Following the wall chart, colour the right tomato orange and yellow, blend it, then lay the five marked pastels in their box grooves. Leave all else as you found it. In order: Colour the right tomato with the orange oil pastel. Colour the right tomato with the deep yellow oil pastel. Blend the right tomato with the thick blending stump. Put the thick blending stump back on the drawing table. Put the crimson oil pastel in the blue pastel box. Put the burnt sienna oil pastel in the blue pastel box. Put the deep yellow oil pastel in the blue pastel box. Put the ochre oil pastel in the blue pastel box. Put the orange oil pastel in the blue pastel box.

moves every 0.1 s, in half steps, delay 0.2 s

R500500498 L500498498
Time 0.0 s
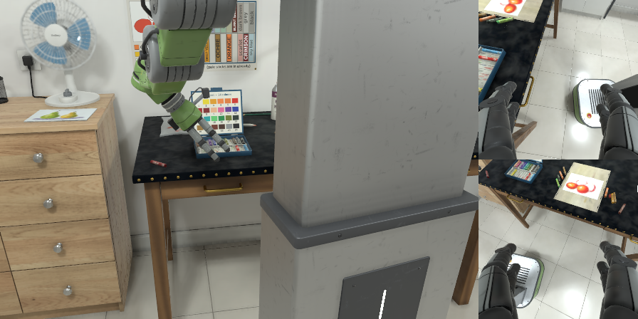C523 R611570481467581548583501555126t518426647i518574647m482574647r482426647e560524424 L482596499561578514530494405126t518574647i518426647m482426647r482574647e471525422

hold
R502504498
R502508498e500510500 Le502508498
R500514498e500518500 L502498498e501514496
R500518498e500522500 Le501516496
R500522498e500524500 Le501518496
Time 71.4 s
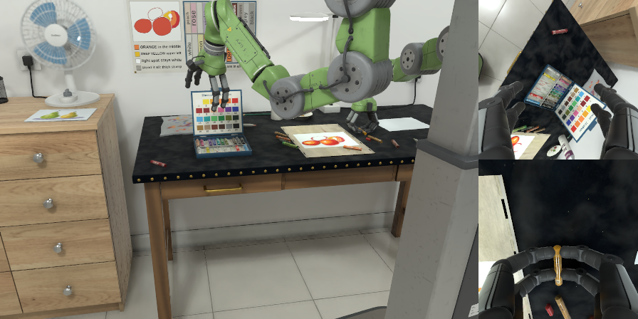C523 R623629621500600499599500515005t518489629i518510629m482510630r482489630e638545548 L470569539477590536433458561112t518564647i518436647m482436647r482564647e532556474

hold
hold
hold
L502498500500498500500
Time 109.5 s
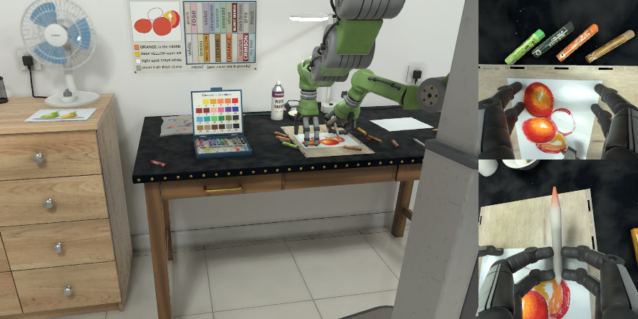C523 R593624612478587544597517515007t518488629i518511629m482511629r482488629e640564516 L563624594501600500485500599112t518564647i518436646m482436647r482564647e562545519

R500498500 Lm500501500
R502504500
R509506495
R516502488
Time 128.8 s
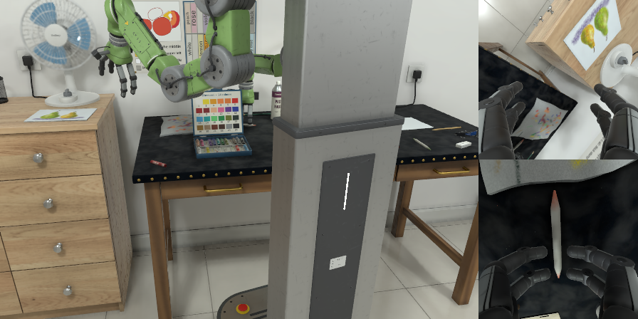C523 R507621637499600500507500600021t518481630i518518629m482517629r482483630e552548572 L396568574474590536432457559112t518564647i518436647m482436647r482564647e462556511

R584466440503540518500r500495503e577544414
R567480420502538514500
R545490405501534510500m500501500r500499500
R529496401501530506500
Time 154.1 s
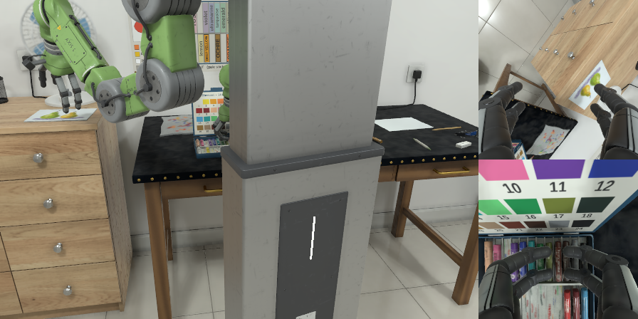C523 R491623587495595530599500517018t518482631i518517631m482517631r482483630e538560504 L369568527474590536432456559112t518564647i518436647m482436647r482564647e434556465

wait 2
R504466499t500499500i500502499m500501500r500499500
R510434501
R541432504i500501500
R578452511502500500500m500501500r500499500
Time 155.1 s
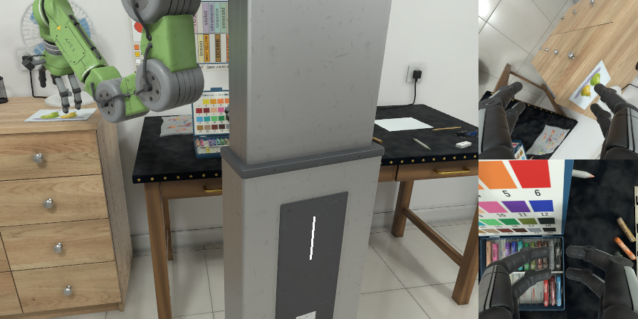C523 R508609589494595531599500517022t518481630i518519631m482519631r482481631e546558500 L369568527474590536432456559112t518564647i518436647m482436647r482564647e434556465

R609504517
R609504517
R609502517502500500500
R609502517504500499500
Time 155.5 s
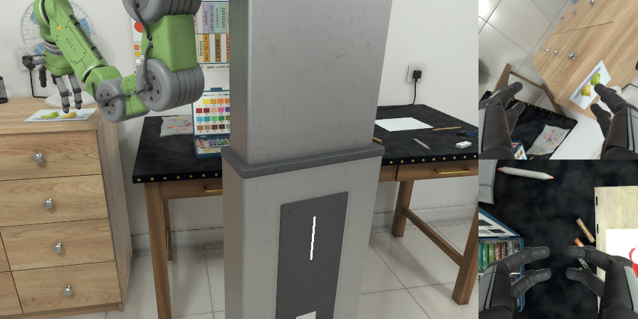C523 R532610593494595532599501516022t518481630i518519631m482519631r482481631e553559499 L369568527474590536432457559112t518564647i518436647m482436647r482564647e434556465

R609504517
R609502517502502498500
R609502517502502498500
R609504517
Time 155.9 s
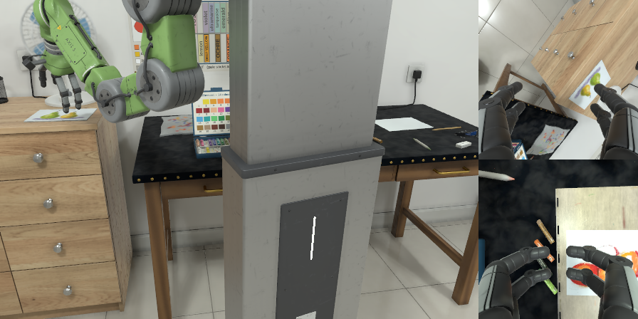C523 R556611597493594533599501517022t518481630i518519631m482519631r482481631e558559500 L369568527474590536432456559112t518564647i518436647m482436647r482564647e434556465

R609502517504500499500
R609502517
R609502517
R609502517502502498500
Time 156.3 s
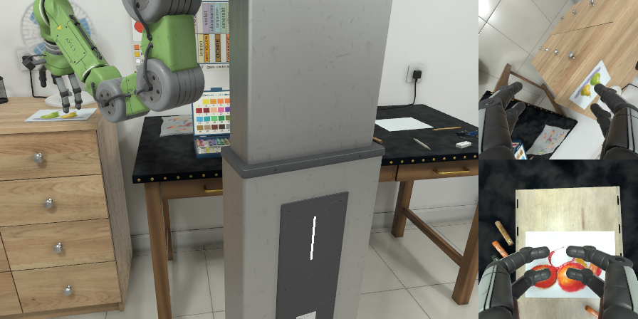C523 R580612601493594534599501516022t518481630i518519631m482519631r482481631e566558506 L369568527474590536432456559112t518564647i518436647m482436647r482564647e434556465

R609502515
R607502515502502500500
R601500516504502499500
R591500513
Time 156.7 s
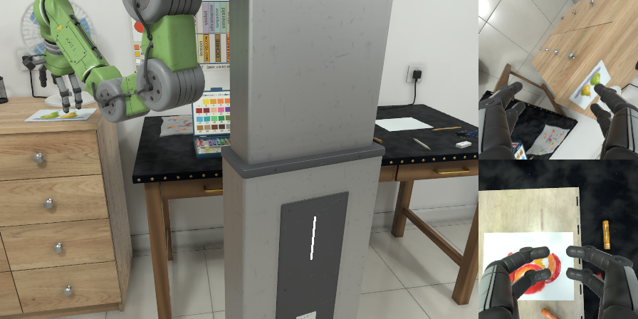C523 R604613605494593535599501516022t518481630i518519631m482519631r482481631e576555515 L369567527474590536432456559112t518564647i518436647m482436647r482564647e434556465

R578500511
R562500509
R535498505
hold
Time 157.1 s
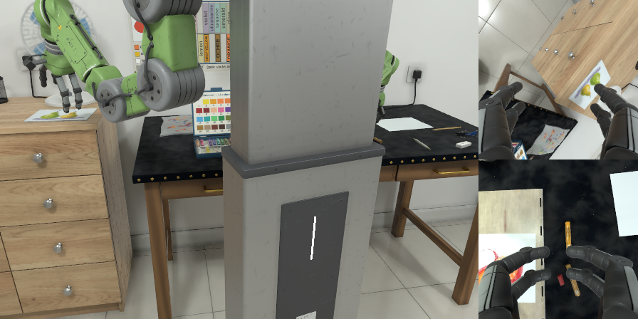C523 R623613608494593536599501515022t518481630i518519631m482519631r482481631e586550521 L369567527474589536432456559112t518564647i518436647m482436647r482564647e434556465

hold
hold
hold
hold
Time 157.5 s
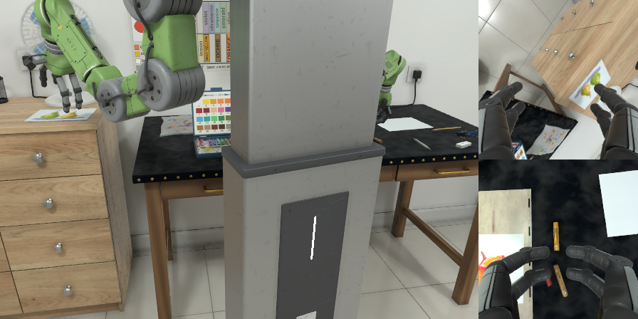C523 R626613609494593536599500515022t518481630i518519631m482519631r482481631e587550522 L369567527474590536432456559112t518564647i518436647m482436647r482564647e434556465

R498498498
hold
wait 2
R495508519510498501500
R489520538517498504500
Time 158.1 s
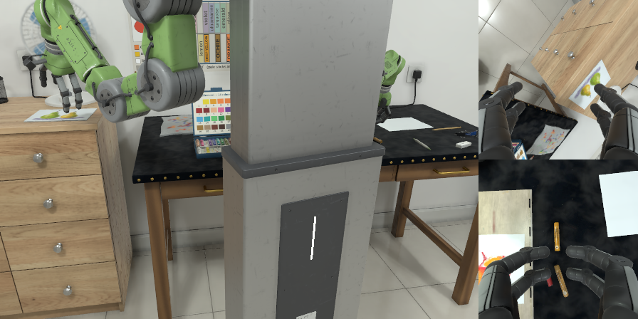C523 R626613609494593536599500515022t518481630i518519631m482519631r482481631e587550522 L369567527474590536432456559112t518564647i518436647m482436647r482564647e434556465

R488530542519498503500
R491532540516498502500
R493534523512500500500
R495534509506500501500
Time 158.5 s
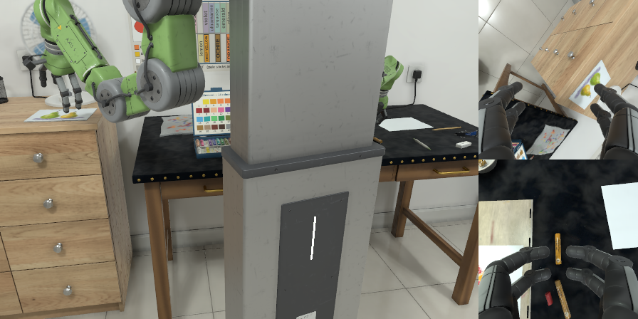C523 R624619617492589546599500517022t518481630i518519631m482519631r482481631e588552524 L369567527474590536432456559112t518564647i518436647m482436647r482564647e434556465

R498530500
R500518500
hold
R497502496
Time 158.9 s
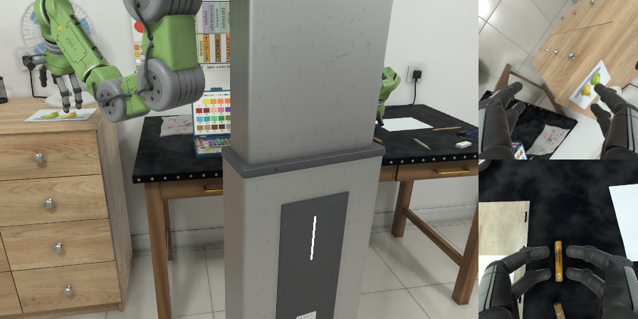C523 R624626619491587549599501517022t518481630i518519631m482519631r482481631e589553526 L369567527474589536432456559112t518564647i518436647m482436647r482564647e434556465

hold
hold
Rt500503501i500497500m500498501r500502501
Rt500505501i500495500m500495501r500505501
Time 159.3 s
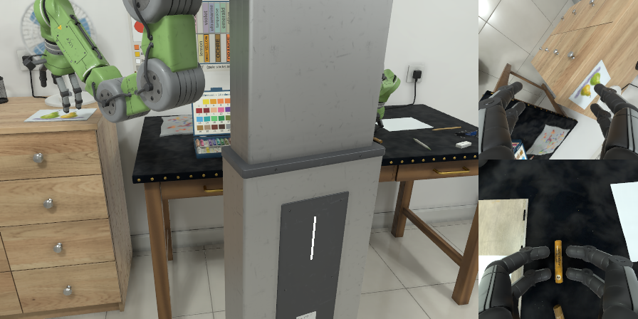C523 R623626619491587549599500517022t518481630i518519631m482519630r482481630e588553526 L369567527474590536432456559112t518564647i518436647m482436647r482564647e434556465

Rt500505500i500495500m500495500r500505500
Rt500504500i500495500m500495500r500505500
Rt500503500i500495500m500495500r500505500
Rt500503500i500495500m500495500r500505500
R500500498t500503500i500495500m500495501r500505501
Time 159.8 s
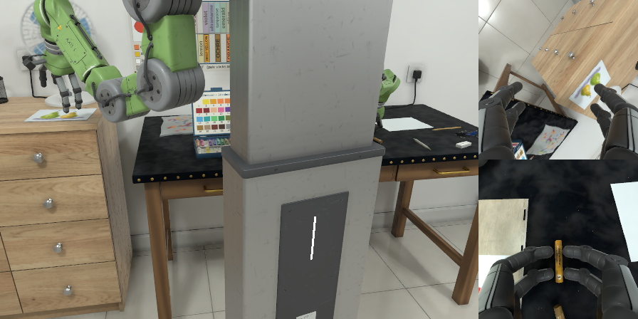C523 R623626619491587549599500517010t518487631i518513631m482514630r482486630e588553526 L369567527474590536432456559112t518564647i518436647m482436647r482564647e434556465

Rt500504500i500495500m500501500r500499500
Rt500504500i500495500r500499500
Rt500504500i500496500
Rt500504500
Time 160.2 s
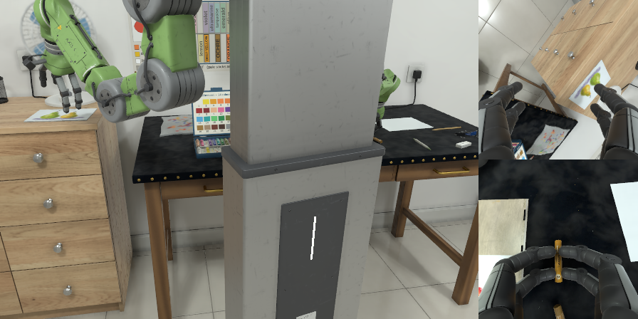C523 R623626619491587549599500517001t518491631i518507631m482512631r482488631e588553526 L369567527474589536432456559112t518564647i518436647m482436647r482564647e434556465

Rt500501498i500497498m500497499r500503499
Ri500497497m500496499
Rt500501498i500495497m500495499r500505499
Ri500496498r500504499
R500494498
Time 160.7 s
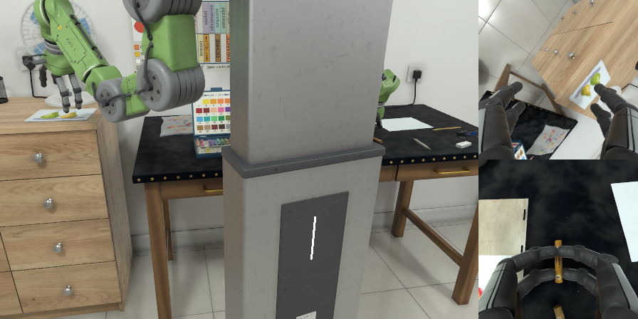C523 R623626619491587549599500517000t518492630i518505630m482512630r482488630e588553526 L369567527474590536432456559112t518564647i518436647m482436647r482564647e434556465

R500466498
R494434497
R466426487
R436438473
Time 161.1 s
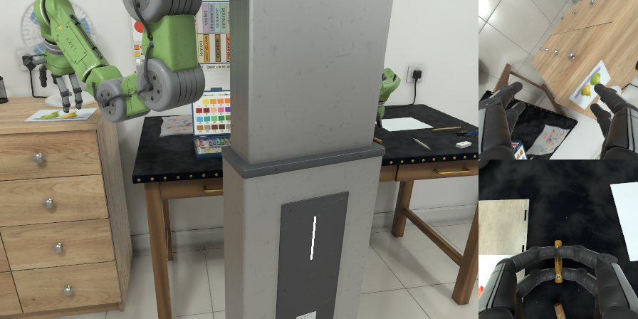C523 R623622619491587549599500517000t518492630i518505630m482512631r482489631e587552524 L369567528474590536432456559112t518564647i518436647m482436647r482564647e434556465

R412464462
R399484460
R395496458498500500500
R395498460
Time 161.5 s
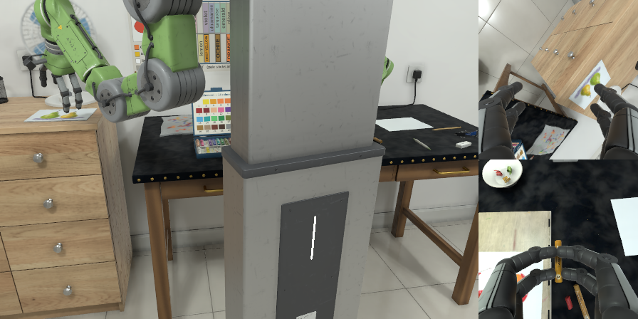C523 R608611613492587549599500516000t518492630i518505630m482512631r482489631e575557513 L369567527474590536432456559112t518564647i518436647m482436647r482564647e434556465

R395500460496498501500i500497498
R395498460496498501500
R396498462496500501500
R394498464494500501500
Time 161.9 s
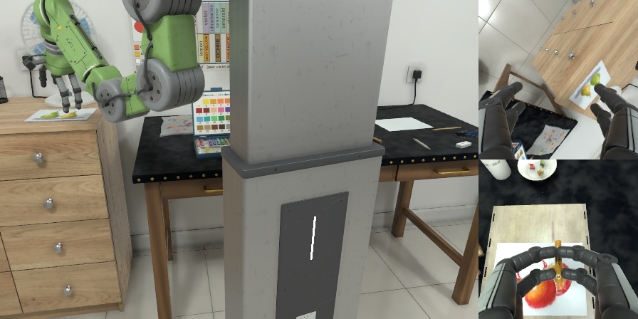C523 R586611605493588548599499517000t518492630i518505630m482511631r482489631e564560501 L369567527474590536432456559112t518564647i518436647m482436647r482564647e434556465

R392498465492498501500t500501499
R392498467492498499500i500498498
R395498468492500499500
R395498468492500501500i500498499
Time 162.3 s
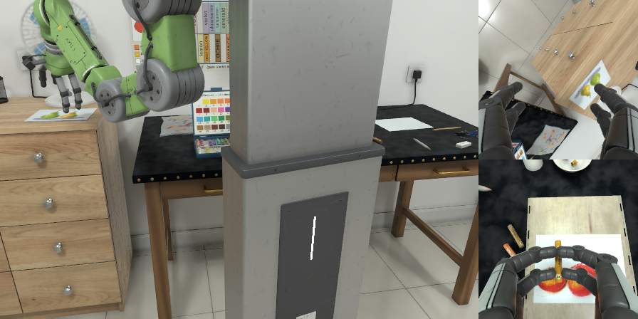C523 R563611597493590544599499517000t518492630i518505630m482511631r482489631e558560493 L369568527474590536432456559112t518564647i518436647m482436647r482564647e434556465

R394498466492500501500
R394498466494498501500
R396498464494498501500
R398498462
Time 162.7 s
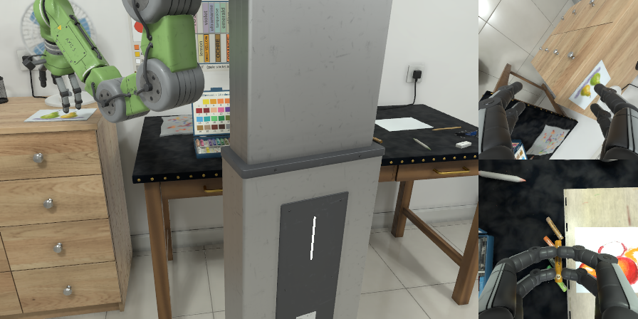C523 R539611590494592539599499516000t518492630i518505630m482511631r482489631e554559490 L369568527474590536432456559112t518564647i518436647m482436647r482564647e434556465

R397498460
R399500456
R402498451502500502500
R404498449506500503500
